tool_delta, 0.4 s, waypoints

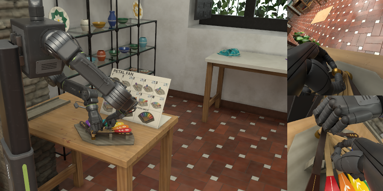R -157 753 1429, -1 100 0, -93 -1 35, 0, tips 27 66 79, 24 92 102, 4 34 54, -8 31 49, -19 32 45. L -248 749 1395, 0 100 0, -41 0 91, 5, tips 16 -26 91, 15 -49 92, 5 -38 62, -9 -35 55, -18 -33 49. Base. Camera 1639, 1 36 93, 100 -2 0

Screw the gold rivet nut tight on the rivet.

R500499502501500500500t501499500i500497501m500500500r500500501l500500500 L500500500500500500495t498492497i502508496m500500500r500500500l500500500 B500500500
